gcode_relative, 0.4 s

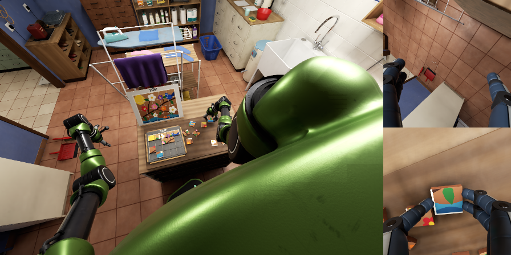R 464 -528 46, 0 0 -100, -61 -79 0, 44, tips 0 -30 145, 12 31 147, -12 31 147. L 728 219 214, 48 0 -88, -88 0 -48, 126, tips 0 75 145, 12 -74 147, -12 -74 147. Base. Head -37 61. Camera 88 -42 987, 38 -29 -88, -60 -80 0

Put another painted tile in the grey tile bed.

T1 G91 G1 X2.4 Y84.0 Z20.5 A-1.6 B1.2 C2.5 S28.5
T1 M100 (index) 0.0 0.2 -0.9
T1 M100 (middle) 0.0 -1.0 -1.1
